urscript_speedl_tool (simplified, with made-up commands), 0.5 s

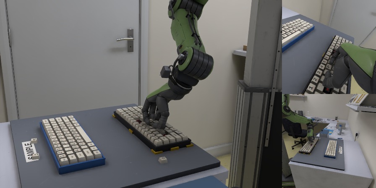R 32 323 786, -21 96 -19, -48 7 87, 14, tips 17 27 107, 17 68 108, 6 44 74, -10 41 66. Base. Camera 364, 0 28 96, 100 -1 0

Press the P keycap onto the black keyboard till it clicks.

speedl(in_tool([0.000, -0.024, 0.008, 0.15, 0.05, 0.00]), a=5)
rq_move(219)
set_thumb([0.000, 0.000, 0.000])
set_index([0.000, 0.000, 0.000])
set_middle([0.000, 0.000, 0.000])
set_ring([0.000, 0.000, 0.000])
set_base([0.000, 0.000, 0.000])
